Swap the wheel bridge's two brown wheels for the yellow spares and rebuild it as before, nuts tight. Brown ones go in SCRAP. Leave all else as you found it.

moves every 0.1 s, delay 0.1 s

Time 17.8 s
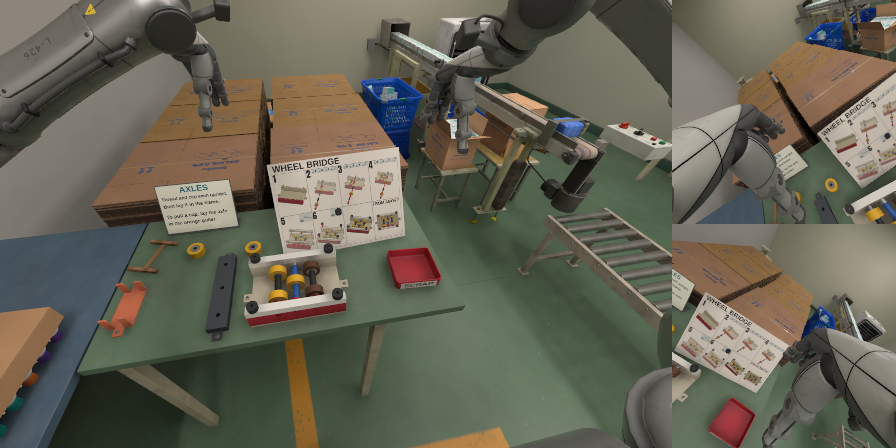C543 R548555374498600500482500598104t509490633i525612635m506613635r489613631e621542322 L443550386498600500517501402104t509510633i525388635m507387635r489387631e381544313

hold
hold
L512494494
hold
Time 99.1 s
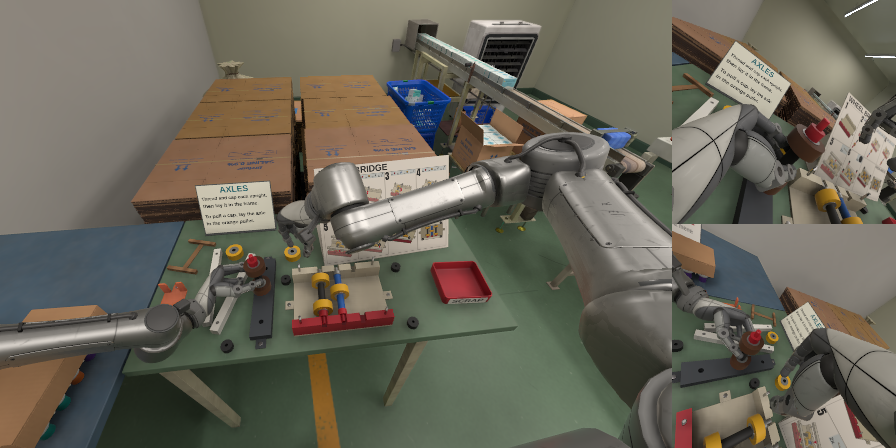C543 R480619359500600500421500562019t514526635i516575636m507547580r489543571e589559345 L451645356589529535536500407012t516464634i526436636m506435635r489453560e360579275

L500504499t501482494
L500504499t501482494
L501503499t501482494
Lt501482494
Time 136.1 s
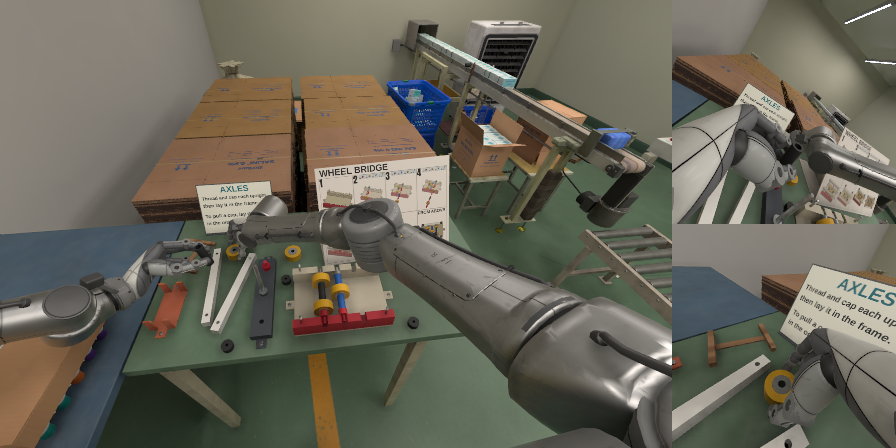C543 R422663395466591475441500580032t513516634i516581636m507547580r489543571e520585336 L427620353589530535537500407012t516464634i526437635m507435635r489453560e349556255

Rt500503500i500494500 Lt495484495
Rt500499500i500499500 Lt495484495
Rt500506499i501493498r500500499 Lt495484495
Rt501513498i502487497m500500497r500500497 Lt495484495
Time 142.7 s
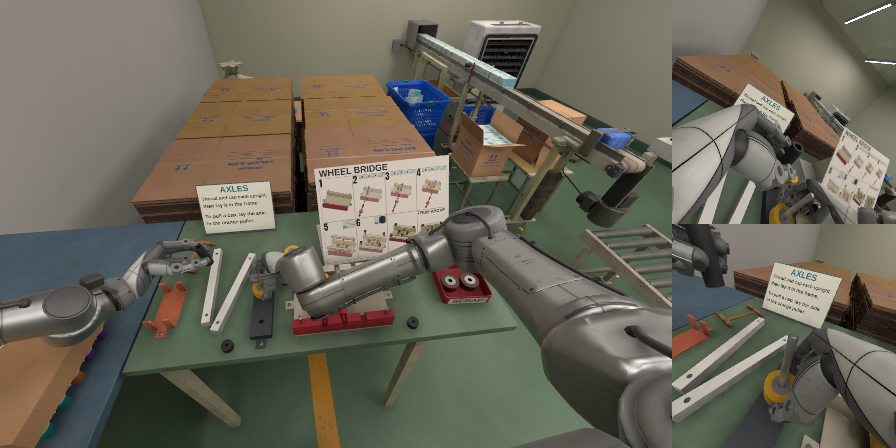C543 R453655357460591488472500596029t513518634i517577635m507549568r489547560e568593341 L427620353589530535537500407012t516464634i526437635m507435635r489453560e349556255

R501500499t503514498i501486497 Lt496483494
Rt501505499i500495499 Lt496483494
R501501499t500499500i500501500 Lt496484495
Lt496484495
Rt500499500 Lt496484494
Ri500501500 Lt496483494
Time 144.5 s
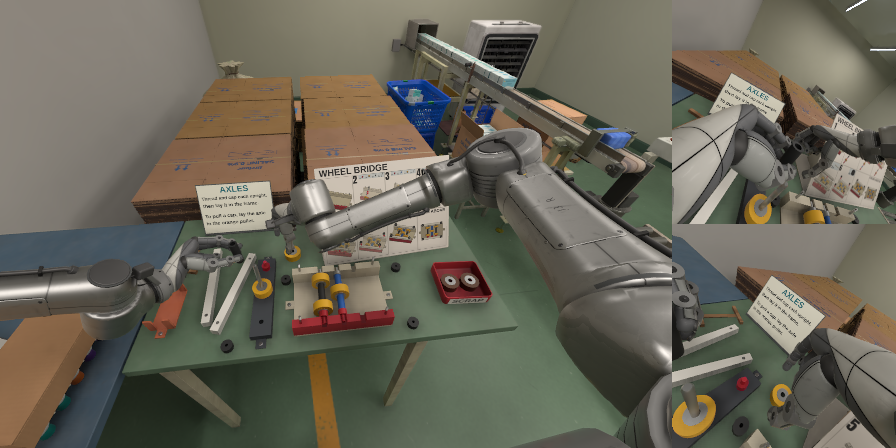C543 R466637386490599495447499585038t512513634i517588635m507547580r489544571e568557350 L448620356586538534537499407012t516464634i526437635m507435635r489453560e356551276

R504529525506492490500 L515505500t496483495
R503532513 L506503500t496483495
R502529503502499499500 L502501499t496483495
R502518499501500500500 Lt496483494
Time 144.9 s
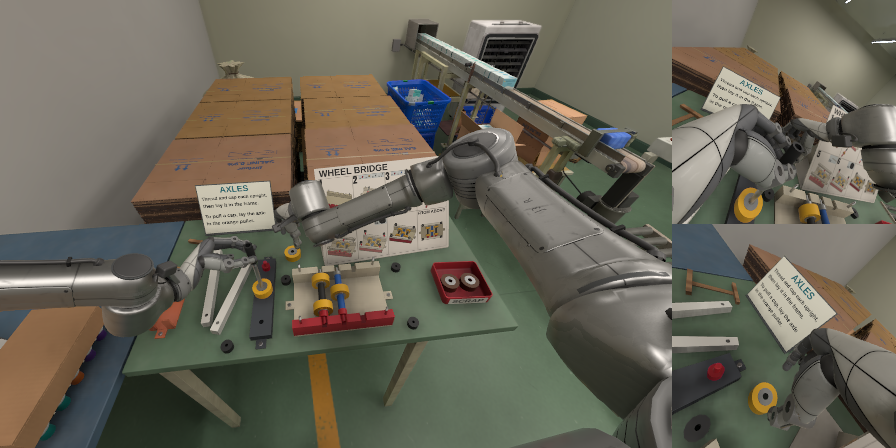C543 R467650393500600500441500580038t512513634i517588635m507547580r489544571e562564349 L452622356585540533536499407012t516464634i526437635m507435635r489453560e358552280

Lt496483494
R501500498500500500500 Lt496483494
Lt496483494
Lt496483494
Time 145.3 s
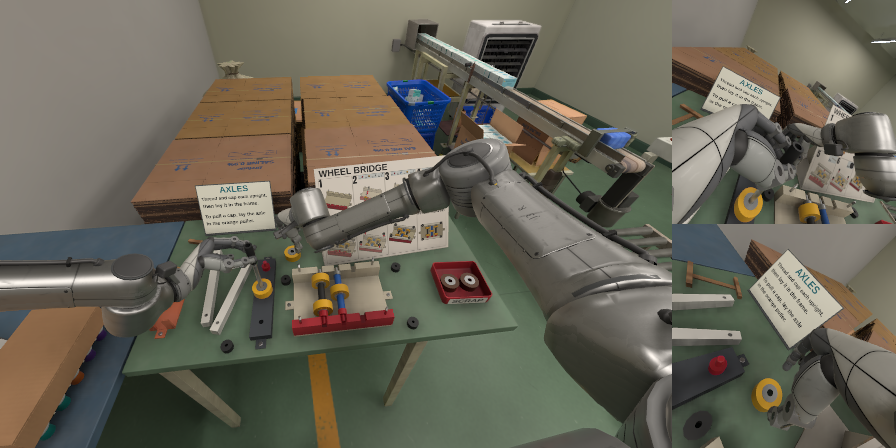C543 R467652393500600500440500580038t512513634i517588635m507547580r489544571e561565349 L452622356585540533536499407012t516464634i526437635m507435635r489453560e358552280

R501500499 Lt496483494
R501509499e496506499 L502500499t496483494
R501518499e494513498 L502502499t496483494
R501520500e494516497 L501504499t496483494
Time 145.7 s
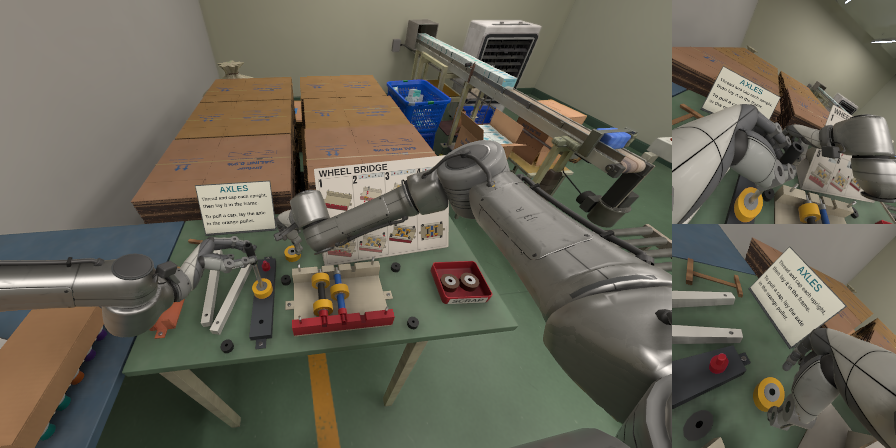C543 R467656393500600500441500580038t512513634i517588635m507547580r489544571e560567349 L452622356585540533536499407012t516464634i526437635m507435635r489453560e358553280

R501516500e495514497 L501506499t496483494
R501513499 L501507499t496483494
R501510499 L501507499t496483494
R501505498 L502505498t497483494
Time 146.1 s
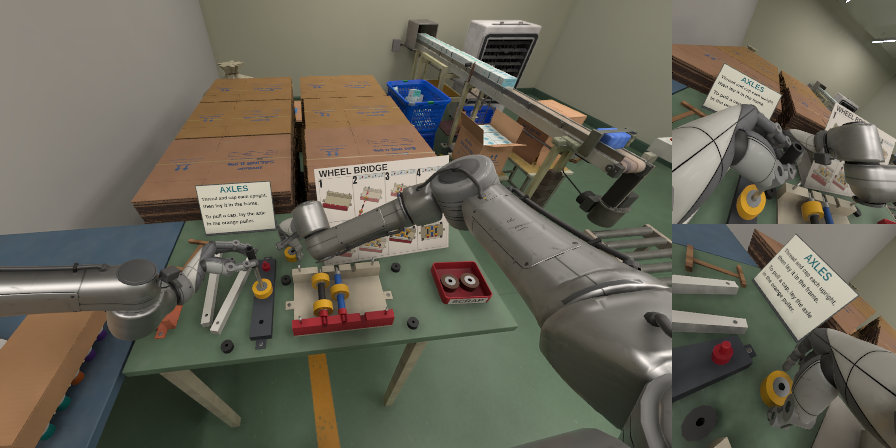C543 R467663393500600500440500580038t512513634i517588635m507547580r489544571e559573348 L452626356585540533536499407012t516464634i526437635m507435635r489453560e358556280

L502501499t497483494
Lt497483494
Lt497483494
Rt500499500i500499500 Lt497483494
Rt500503500i499495500 Lt497483494
Lt497483494
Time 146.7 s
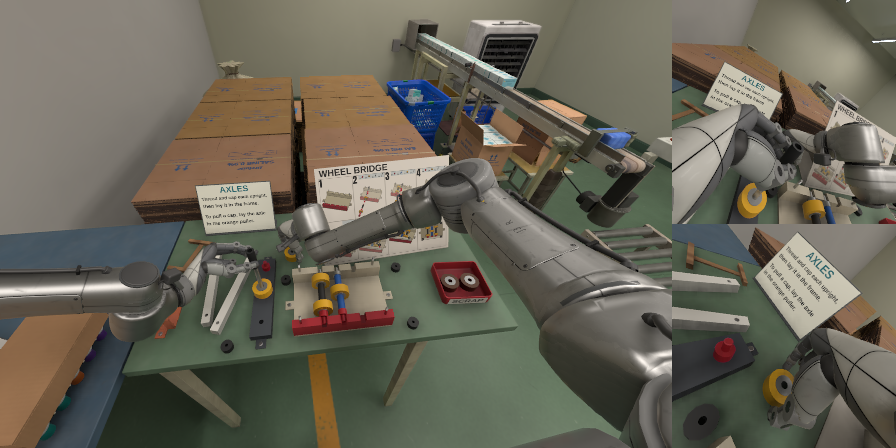C543 R467663393500600500441500580038t512513634i517587635m507547580r489544571e559573348 L452626356585540533536499407012t516464634i526437635m507435635r489453560e359556280

Ri500495500 Lt497483494
Rt500502500i500495500 Lt497483494
Rt500502500i500495500 Lt497483494
Rt500502500i500495500 Lt497483494
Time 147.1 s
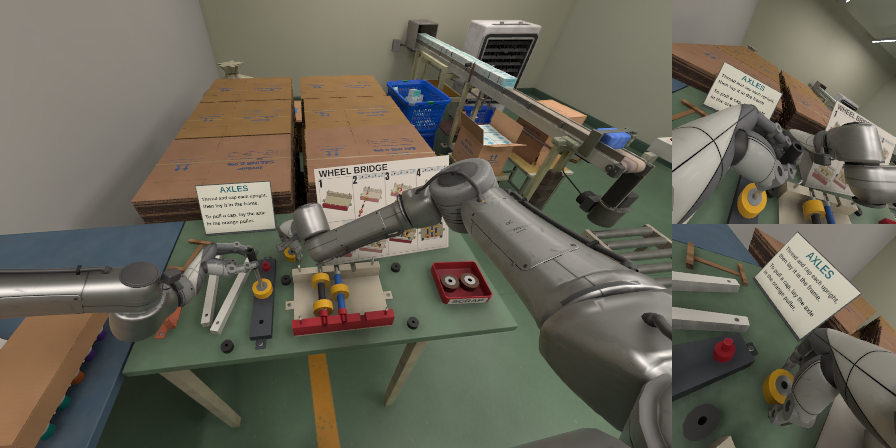C543 R467663393500600500441500580032t513516634i516581635m507547580r489544571e559573348 L452626356585540533536499407012t516464634i526437635m507435635r489453560e359556280

Rt500503500i501500500 Lt497483494
Rt500504500i501495499 Lt497483494
Rt500511499i501489498m500500497r500500497 Lt497483494
Rt501517497i502482496 L501500499t497483494
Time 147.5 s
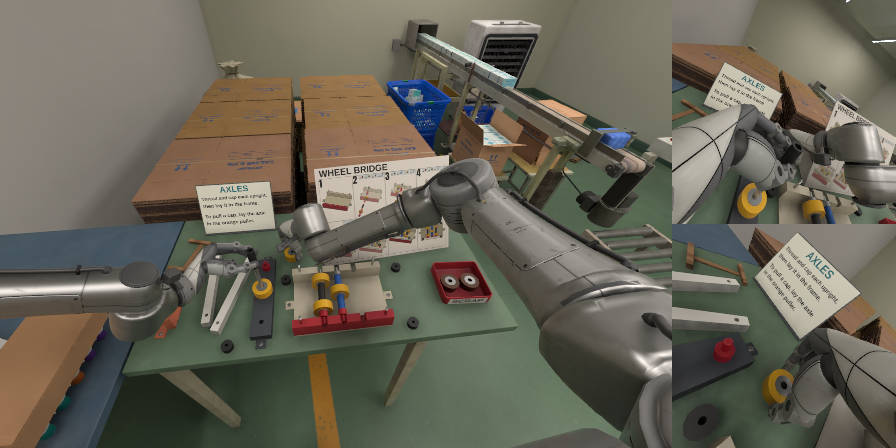C543 R467663393500600500441500580029t513517634i517579635m507547579r489544570e559573348 L452626356585540533536499407012t516464634i526437635m507435635r489453560e359556280

R501493499t501517498i502484497m500500496r500500497 L501510499t497483494
R501486499t501518497i502483496m500500497r500500497 L501521499t497483494
R501475500t501517497m500500497r500500497 L501527499t497483494
R501466499t501517497m500500497r500500497e502473505 L501529499t497483494
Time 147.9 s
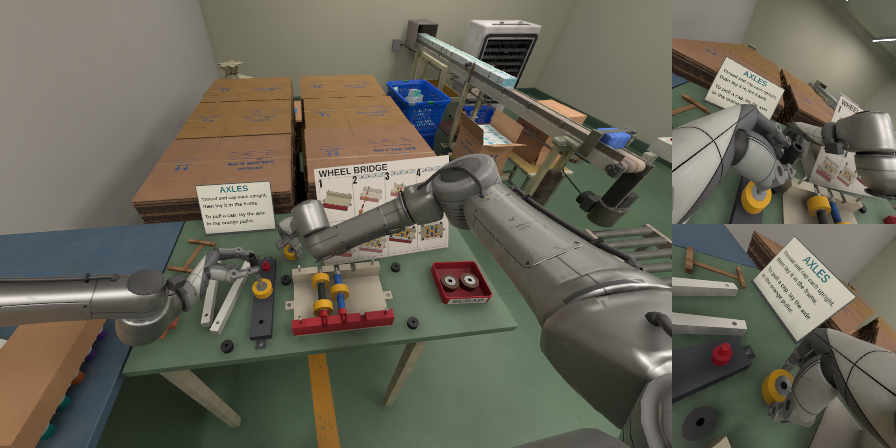C543 R467658393500600500441500580028t513518634i517578635m507547574r489544566e560569349 L452634356586540533536499407012t516464634i526437635m507435635r489453560e359563280

R501455499t501517497m500500497r500501497e503465505 L501529498t497483494e506524504
R501450498t501517497m500500497r500501497e503462504 L501527498t497483494
R501447497t501517497m500500497r500501497e504460502 L501520499t497483494
R500448494t501517497m500500497e503461501 L501513499t497483494e502508502
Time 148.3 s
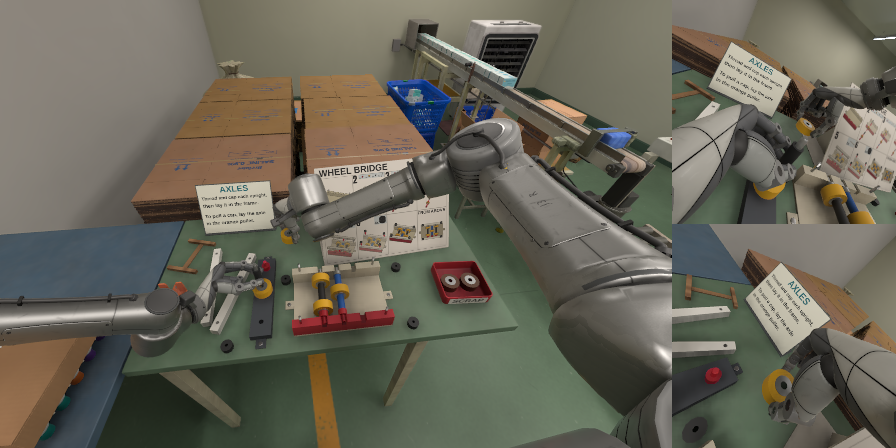C543 R467637393500600500441500580028t513518634i517578635m507547570r489545562e563553350 L452646356586540533536499407012t516464634i526437635m507435635r489453560e361572281

R497453484500499500500t501517497m500501498r500501498e501465499 L501506499t497483494e503506502
R493461472500497500500t501517497m500501498r500502499e501470498 Lt497483494
R489475460499496500500t501517497m500501499 Lt497483494
R488488453499496499500t501517497 Lt497483494
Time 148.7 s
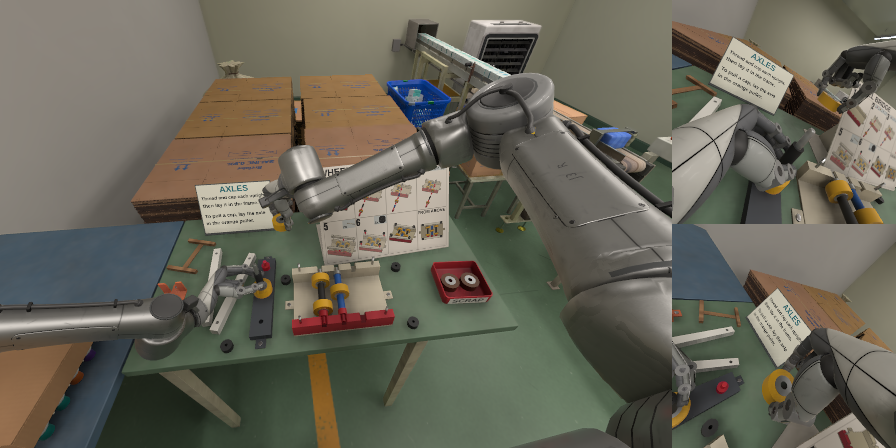C543 R464620382500600500438499578029t513518634i517578635m507548568r489547560e564540350 L452647356586540533536499407012t516464634i526437635m507435635r489453560e361573281

R487496451500497499500t501517497 Lt497483495
R488500453500497500500t501517497 Lt497483495
R492505466499497500500t502517497e489506501 Lt497483494
R496510481499498500500t502517497e492507501 Lt497483494
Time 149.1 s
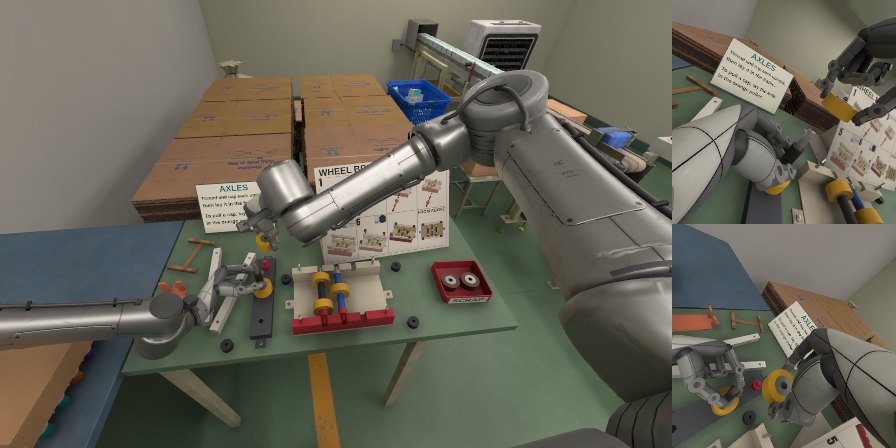C543 R459621364500600501434500575029t513518634i517578635m507548568r489547560e561542350 L452647356585540533536499407012t516464634i526437635m507435635r489453560e362573281

R499508492e497506501 Lt497483494
Lt497483494
Lt497483494
Lt497483494
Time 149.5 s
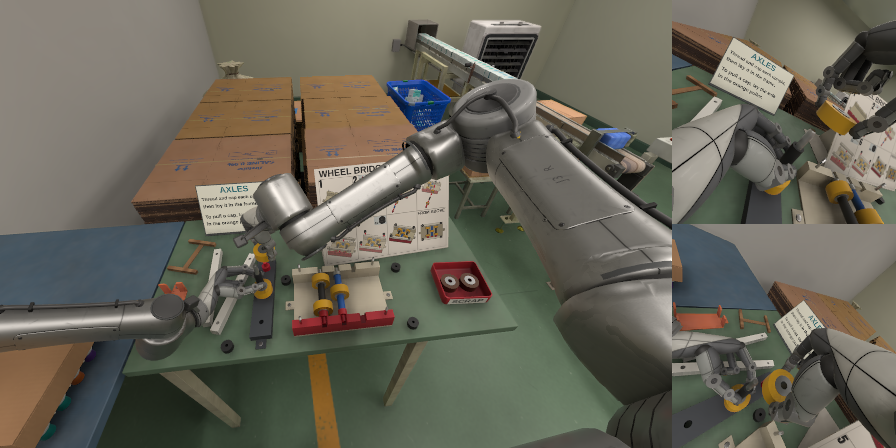C543 R458624362500600500434500575029t513519634i517578635m507548568r489547560e560544350 L452648356585540533536499407012t516464634i526437635m507434635r489453560e362573281

R500499498 Lt497483494
R495500494 Lt497483494
R490501489 Lt497483494
R488501487 Lt497483494
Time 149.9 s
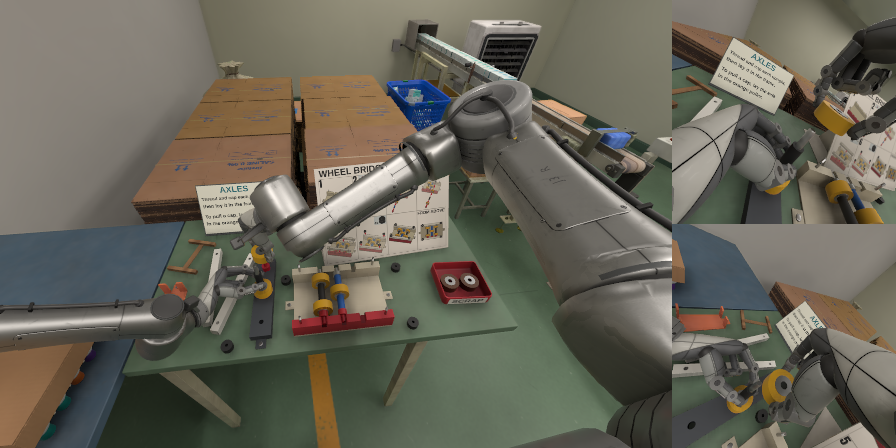C543 R456624360500600500434500575029t513519634i517578635m507548568r489547560e557545350 L452648356585540533536499407012t516464634i526437635m507435635r489453560e361573281

R488501488 Lt497483494
R493503492 Lt497483494
R499506497 Lt497483494
R502507499 Lt497483494
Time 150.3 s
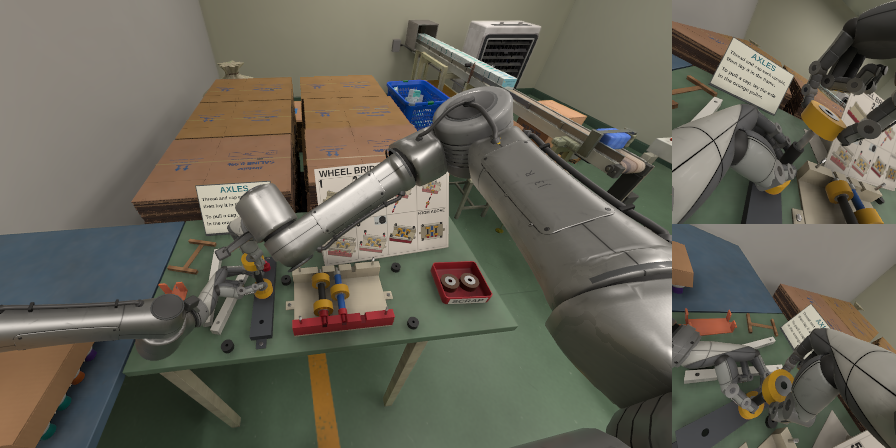C543 R452626357500600500434500575029t513519634i517578635m507548568r489547560e554547350 L452648356585540533536499407012t516464634i526437635m507435635r489453560e362573281

R502507499 Lt497483494
R501505499 Lt497483494
R501501499 Lt497483494
Lt497483494
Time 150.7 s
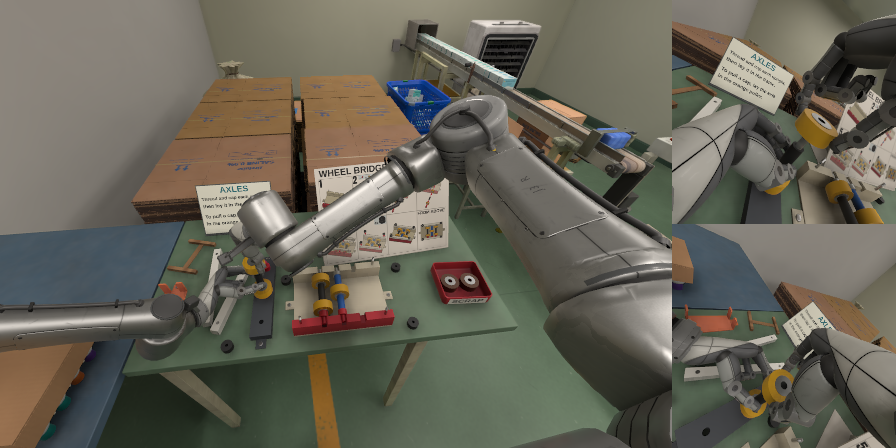C543 R452628356500600500434500575029t513519634i517578635m507548568r489547560e553549350 L452648356585540533536499407012t516464634i526437635m507435635r489453560e362573281

Lt497483494i498508498
R502500499 Lt497483494
R501507499e498504501 Lt497483494i498508497
R501515499e496509500 Lt497483494
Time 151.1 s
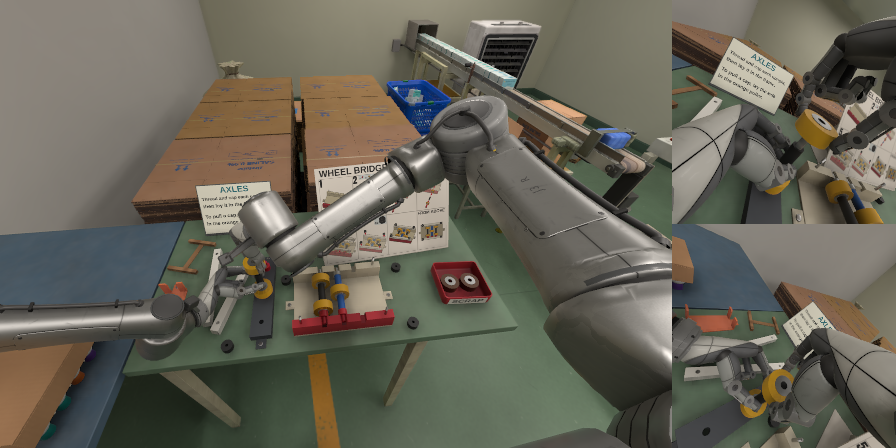C543 R452630357500600500434500575029t513519634i517578635m507548568r489547560e553550351 L452648356585540533536499407012t516464634i526437636m507435635r489453560e362573281

R501515499 Lt497483494
R501511499 Lt497483494
R501505499 Lt497483494
Lt497483494
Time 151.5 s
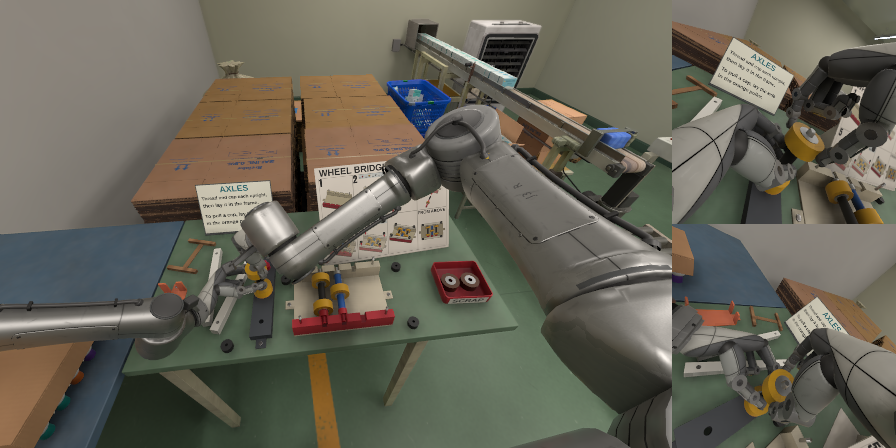C543 R452635356500600500434500575029t513519634i517578635m507548568r489547560e553553350 L452647356585540533536499407012t516464634i526437635m507435635r489453560e362573281

Lt497483494
Lt497483494
Rt503514498i501486497 Lt497483494
R502500499t501505499i500495499 Lt497483494
Rt500499500i500501500 Lt497483494
R501500499 Lt497483494
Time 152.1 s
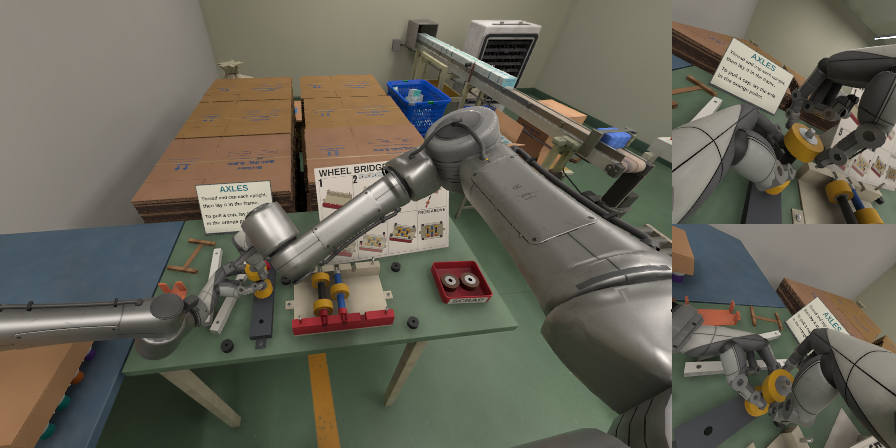C543 R452635357500600500434500575030t513518634i516579635m507548568r489547560e553553350 L452647356585540533536499407012t516464634i526437635m507435635r489453560e362573281

Rt500499500 Lt497483494
Ri500501500 Lt497483494
R501498500t499498500i500502500 Lt497483494
R502484499t499496500i500504500 Lt497483494
R501470501500498500500m500500501 Lt497483494
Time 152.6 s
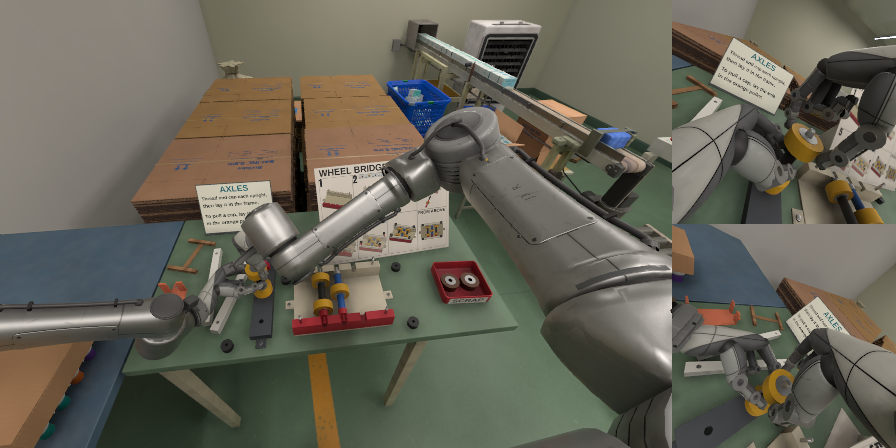C543 R452634357500600500434500575033t513515634i517581635m507548568r489547560e553551350 L452647356585540533536499407012t516464634i526437635m507435635r489453560e362573281

R500471513500489500500t500499500i500504500m500499506r500498505 Lt497483494
R499482528500478500500t500502500e508475499 Lt497483494
R498498538500472500500m500500507r500499506e503480499 Lt497483494
R498512540500472500500i500501500m500500506r500499506e491484498 Lt497483494
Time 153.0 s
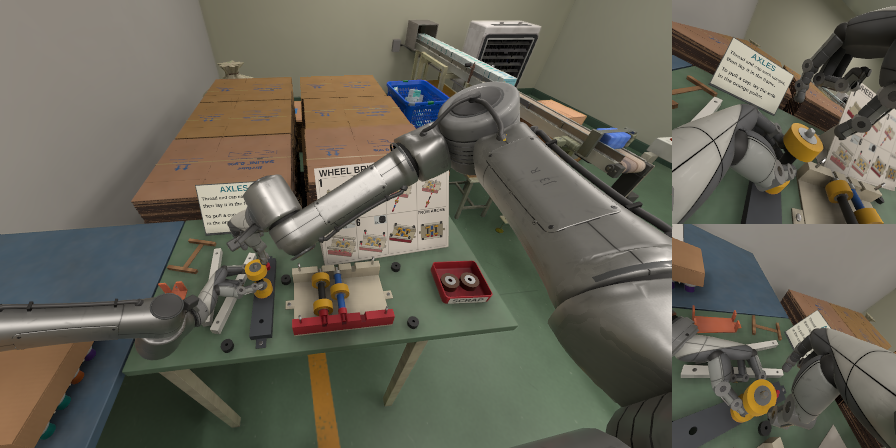C543 R451625365501600500419501558036t513514634i517586635m507547573r489545565e555541350 L452648356585540533536499407012t516464634i526437635m507435635r489453560e362573281

R498528531500478501500m500500505r500499505 Lt497483494
R499540520500486502500m500500503 Lt497483494
R500542509501493501500m500500502r500499502 Lt497483494
R502537503501497500500 Lt497483494
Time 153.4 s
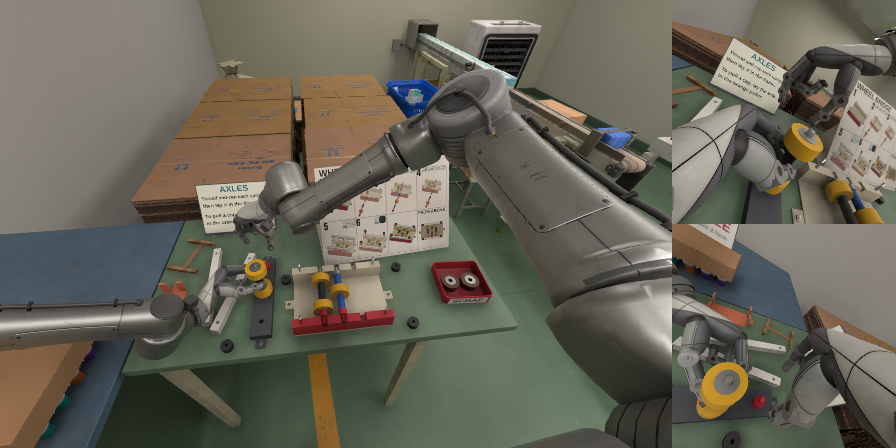C543 R450638377500600499406500533036t513515634i517586635m507547579r489544570e549546350 L452647356585540533536499407012t516464634i526437635m507435635r489453560e362573281

R502522500 Lt497483494
Lt497483494
R501500498 Lt497483494
Lt497483494
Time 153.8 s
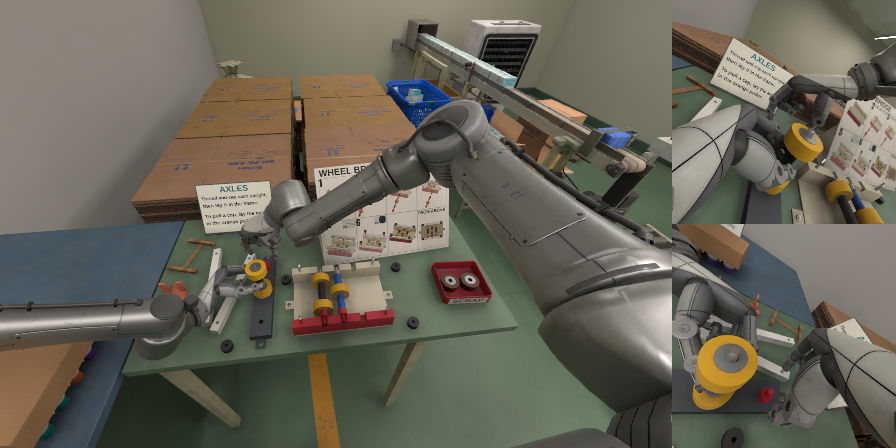C543 R450646377500600500405500531036t513515634i517586635m507547580r490543572e549551350 L452647356585540533536499407012t516464634i526437635m507435635r489453560e361573281

R502500499i500499500 Lt497483494
R502507499t501503500i500495500 Lt497483494
R503515499t501507500i500492500 Lt497483494
R502516498t502509500i500490500 Lt497483494
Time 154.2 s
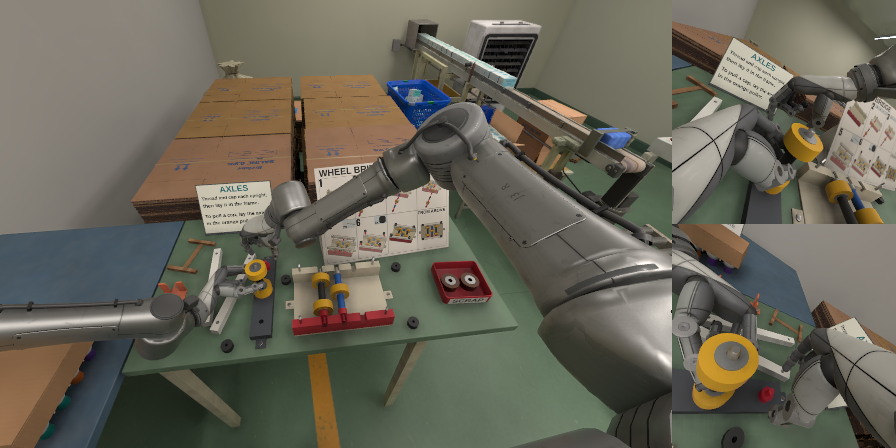C543 R450649377500600500405500531033t513517634i517583635m507547580r490543572e549554350 L452647356585540533536499407012t516464634i526437635m507435635r489453560e362573281

R502513498t502509500i500490500 Lt497483494
R501510498t501508500i499490500 Lt497483494
R501508499t501508500i499496500 Lt497483494i498507498
R501504499t500501500 Lt497483494
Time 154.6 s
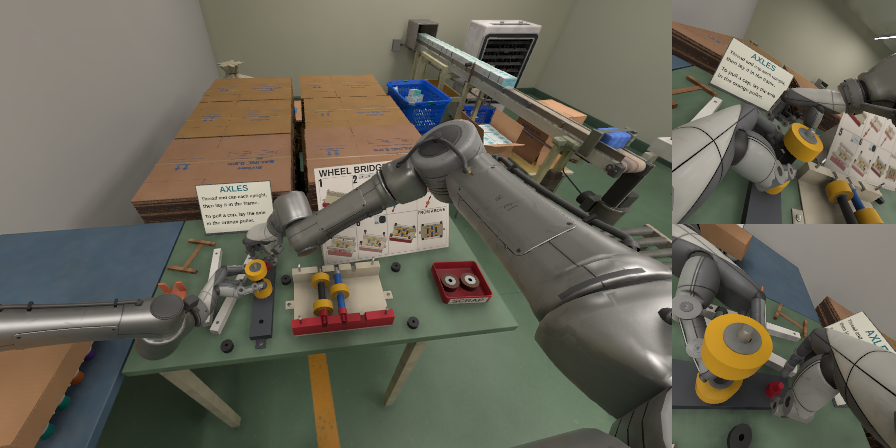C543 R450654377500600500405500531016t515527634i516571635m507547580r490543572e548559350 L452647356585540533536499407012t516464634i526437635m507435635r489453560e362573281

R502501499t500503500i501494499m500500499r500500499 Lt497483494
Rt500499500i500499500m499500500r500501500 Lt497483494
Rt500503500i500499500 Lt497483494
Ri500498500 Lt497483494
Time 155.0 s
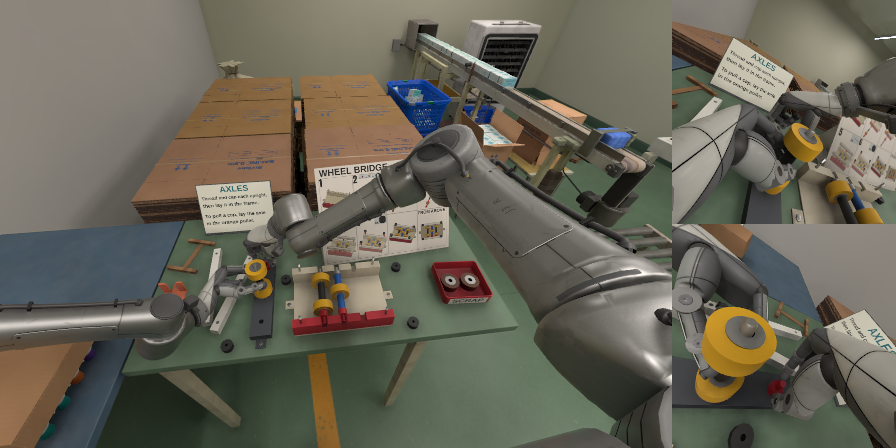C543 R451655377500600500405500531012t515530634i517568635m506547580r490544571e548560350 L452647356585540533536499407012t516464634i525436636m507435635r489453560e362573281

Rt500500501i500500501 Lt497483494
Rt500502500i500497500r500499500 Lt497483494
Rt501504500i501495500m501500500 Lt497483494
Rt501506500i501494500 Lt497483494
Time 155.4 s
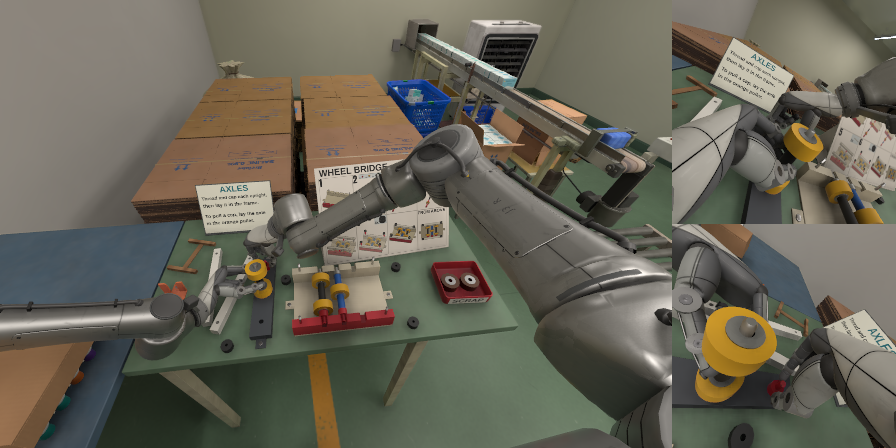C543 R451655377500600500405500531007t516533634i517565636m506547580r490543572e549560350 L452647356585540533536499407012t516464634i525436636m507435635r489453560e362573281

Ri501495500 Lt497483494
Rt501504500i500495500 Lt496483494
Rt501505500i500494500 Lt496483494
Rt500500499i500494500 Lt496483494
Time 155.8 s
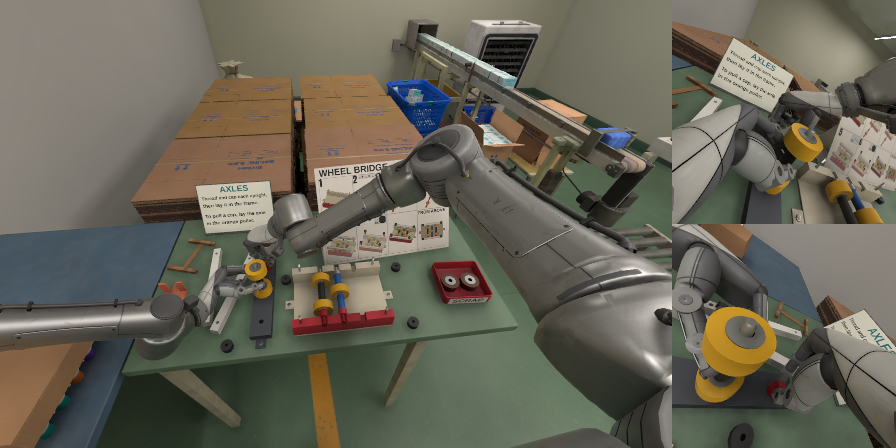C543 R451655377500600500405500531001t516537635i517561637m507547580r490543571e549560350 L452647356585540533536499407012t516464634i525436636m507435635r489453560e362573281

Rt501505499i501495498 Lt496483494
Rt501510497i502491496m500500497r500501498 Lt496483494
Rt502517495i502490495r500500497 Lt496483494
R501498498t502518494m500500496r500500497 Lt496483494
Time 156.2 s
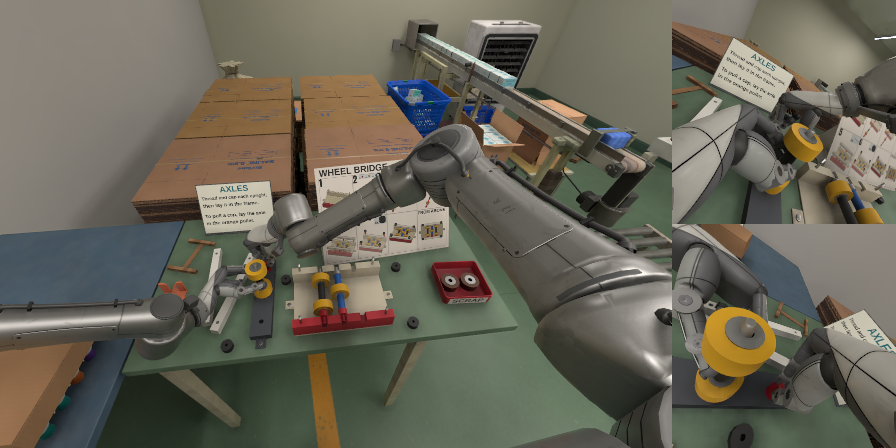C543 R451655377500600500405500532000t516536635i518557636m507547578r489544570e549560350 L452647356585540533536499407012t516464634i525436636m507435635r489453560e362573281

R501488498t502516495m500500497r500500497 Lt496483494
R501474499t501513496i502488495m500500497r500500497e499476501 Lt496483494
R501461499t501512497i502486495m500500497r500500497e499463501 Lt496483494
R501454498t501512497m500500497r500500497e498455499 Lt496483494
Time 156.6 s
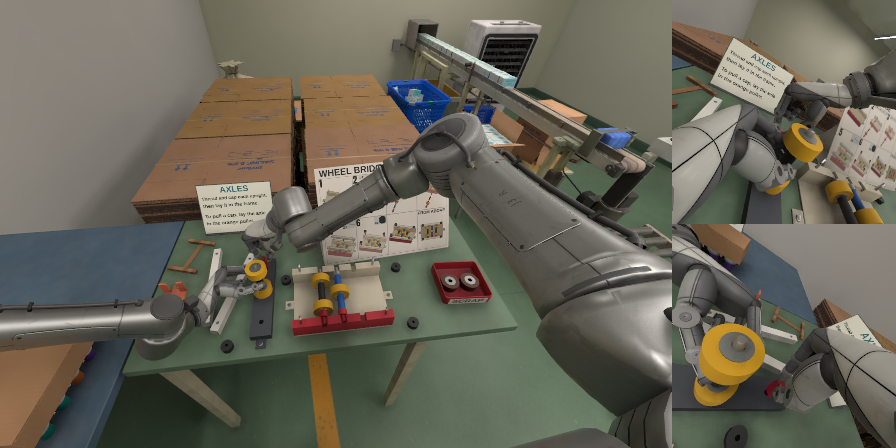C543 R451646377500600500405500531000t517538634i517560636m507547574r490543566e549551350 L452648356585540533536499407012t516464634i525436636m507435635r489453560e362573281

R502451498t501512496m500500497r500501497e497451497 Lt496483494
R502449498500501500500t501512496m500500497r500501497e497451495 Lt496483494
R504453492500505500500t501512496m500500497r500501497 Lt496483494
R509461483499510500500t501512496m500501497 Lt496483494
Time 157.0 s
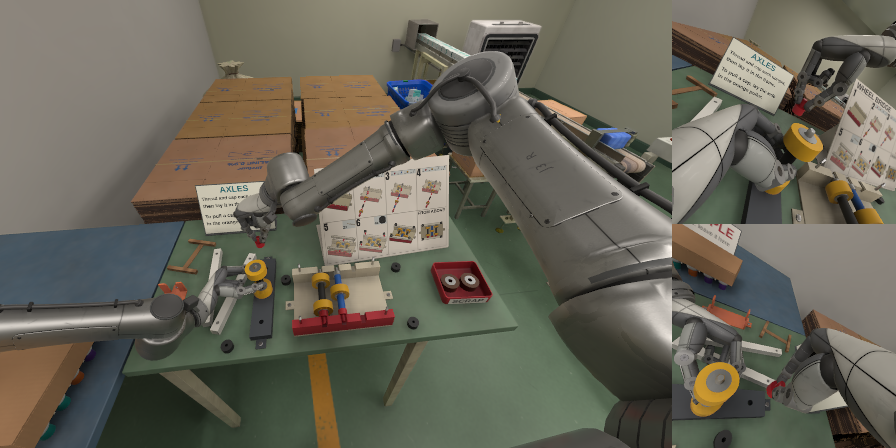C543 R451625376500600501406500535000t517538634i517560636m507548570r489545562e552533349 L452648356586540533536499407012t516464634i525436636m507435635r489453560e362573281

R514476473499516500500t501512496r500501499 Lt496483494
R517491467499522500500t501512496r499502499 Lt496483494
R514502473500519500500t501512496 Lt496483494
R508508483500511500500t501512496 Lt495483494
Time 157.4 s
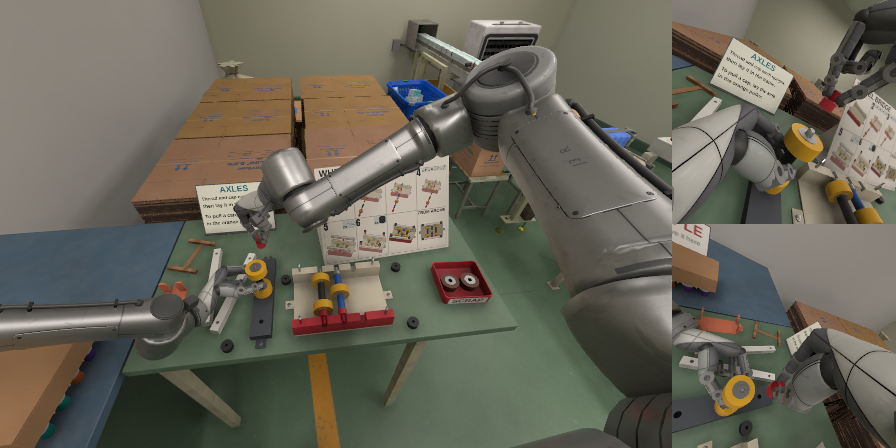C543 R457619365500600500419499559000t517538634i517560636m507549568r489546560e561536349 L452647356585540533536499407012t516464634i525436636m507435635r489453560e361573281

R504507491500505500500t501512496 Lt495483494
R502503497t501512496 Lt495483494i499507497
Rt501512496e498498500 Lt495483494
Rt501512496 Lt495483494
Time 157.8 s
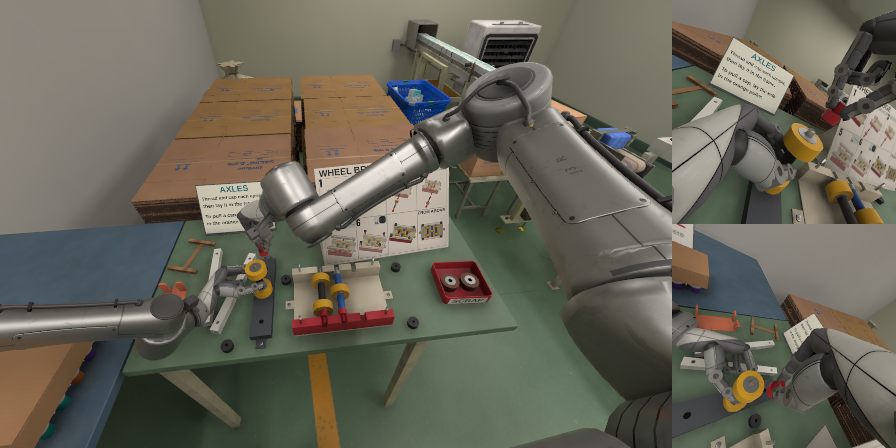C543 R458621363500600501422499562000t517538634i517560636m507549568r489547560e562538350 L452648356585540533536499407012t516464634i525436635m507435635r489453560e362573281

Rt501512496 Lt495483494i499507498
R500499498t501512496 Lt495483494
R496500493t501512496 Lt495483494
R491502487500500501500t501512496 Lt495483494
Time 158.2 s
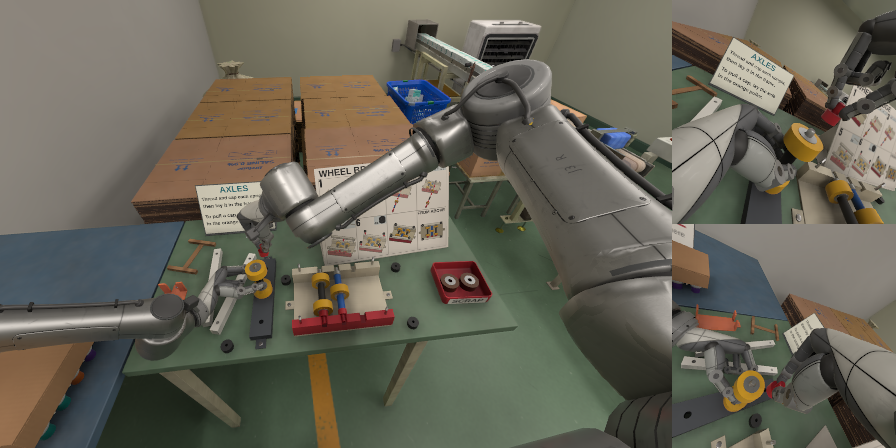C543 R457621362500600500422499562000t517538634i517560636m507549568r489547560e561538350 L452648356585540533536499407012t516463634i525436635m507435635r489453560e361573281

R489502485t500512496 Lt495483494
R490502487501500501500t500512496 Lt495483494
R494504492t500512496 Lt495483494
R499506497t500512496 Lt495483494
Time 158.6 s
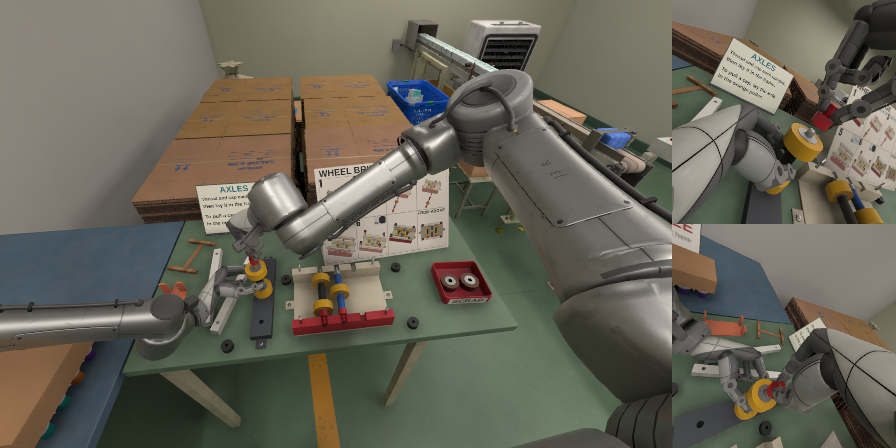C543 R452623357499600501422498562000t516538634i517559636m507549568r489547560e557542350 L452648356585540533536499407012t516463634i525436635m507434635r489453560e362573281

R501507499t500513496 Lt495483494
R502507499t500513496 Lt495483494
R502505499t500512496 Lt495483494
Rt500512496 Lt495483494
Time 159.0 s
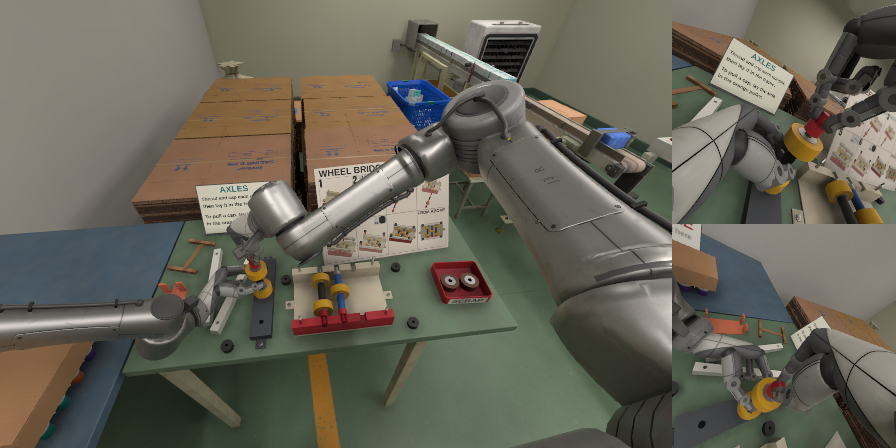C543 R452626357498600501422498562000t516538634i517559636m507549568r489547560e557545350 L452648356585540533536499407012t516464634i525436635m507435635r489453560e362573281

Rt500512496 Lt495483494
Rt500512496 Lt495483494i499507498
R501499499t501515495i503484494 Lt495483494
R501502499t502523491i505476489r500500501 Lt495484494
R501505499t502527489i505473486 Lt495484494
